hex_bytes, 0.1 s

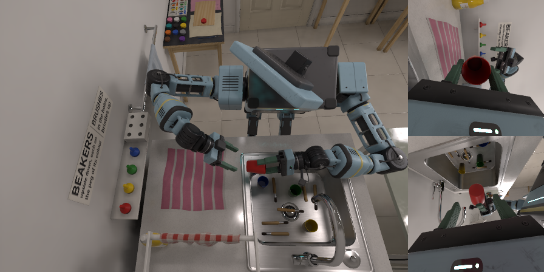R 23 830 312, 74 64 -20, 11 17 98, 75. L 126 872 290, -99 12 -9, -14 -95 26, 55. Base. Camera 1975, -10 89 45, 99 11 0

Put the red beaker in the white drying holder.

80080080080080080051780C8288157C28437AA861800800800
